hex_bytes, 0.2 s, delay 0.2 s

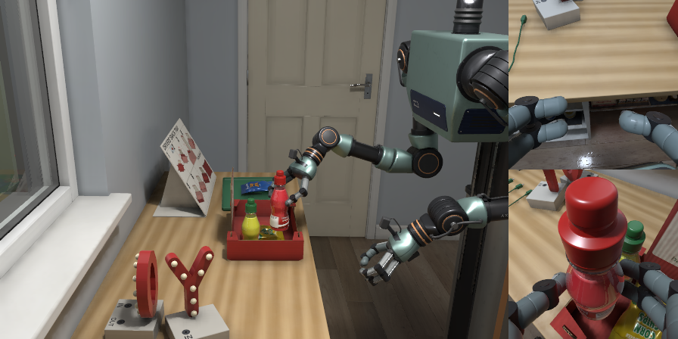R 85 552 1351, -59 63 -51, -65 0 76, 47, tips 0 -32 145, 12 32 146, -12 32 146. L 261 607 1035, -75 65 7, 13 4 99, 44, tips 0 31 129, 12 -30 130, -12 -30 131. Base. Camera 1485, 0 32 95, 100 -1 0

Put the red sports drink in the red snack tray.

6FD8038D1800800800BF8800800800800800800800800800800800800800800800A64800800800800800800800800800800800800
